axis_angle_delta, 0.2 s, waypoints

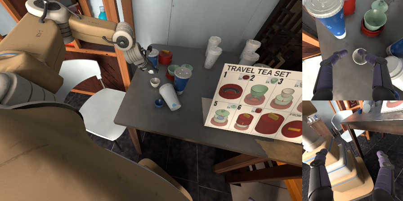R 219 -241 778, 11 95 -28, 89 -22 -40, 126, tips 0 -74 146, 0 74 147. L 529 397 871, 63 11 -77, 17 -99 -1, 26, tips 0 21 146, 0 -21 147. Base. Camera 87 47 1287, 49 39 -78, 62 -78 0

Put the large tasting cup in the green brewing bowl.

right position: 0.0 0.0 0.0; rotation: 0.38 -0.91 0.16 0.1; thumb: 0.0 0.0 0.0; index: 0.0 0.0 0.0
left position: -0.1 0.0 -2.3; rotation: -0.35 -0.84 -0.42 0.5; gripper: 2.5; thumb: 0.0 0.1 0.0; index: 0.0 0.0 0.0
base: 0.0 0.0 0.0
